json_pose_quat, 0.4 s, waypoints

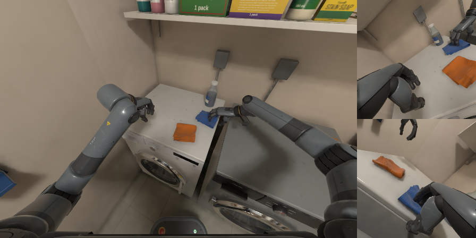R 646 -236 862, 13 25 -96, 42 86 28, 52, tips 17 13 124, 27 81 125, 6 81 125, -16 81 121. L 545 148 1011, 9 -3 -100, -95 30 -9, 31, tips 17 -23 124, 26 -71 125, 6 -71 125, -15 -71 121. Base. Head 0 46. Camera 131 0 1416, 70 0 -72, 0 -100 0
{"right": {"position": [0.646, -0.236, 0.862], "rotation": [0.035, 0.225, 0.964, 0.139], "gripper": 0.052, "thumb": [0.017, 0.013, 0.124], "index": [0.027, 0.081, 0.125], "middle": [0.006, 0.081, 0.125], "ring": [-0.016, 0.081, 0.121]}, "left": {"position": [0.545, 0.148, 1.011], "rotation": [0.025, -0.591, 0.805, -0.038], "gripper": 0.031, "thumb": [0.017, -0.023, 0.124], "index": [0.026, -0.071, 0.125], "middle": [0.006, -0.071, 0.125], "ring": [-0.015, -0.071, 0.121]}, "base": [0.000, 0.000, 0.000], "head": [-0.001, 0.801]}

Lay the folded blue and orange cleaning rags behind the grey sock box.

{"right": {"position": [0.646, -0.240, 0.856], "rotation": [0.056, 0.221, 0.946, 0.229], "gripper": 0.046, "thumb": [0.017, 0.018, 0.124], "index": [0.027, 0.078, 0.125], "middle": [0.006, 0.079, 0.125], "ring": [-0.015, 0.074, 0.121]}, "left": {"position": [0.545, 0.149, 1.011], "rotation": [0.025, -0.589, 0.807, -0.037], "index": [0.026, -0.070, 0.125]}, "base": [0.001, 0.000, 0.000]}
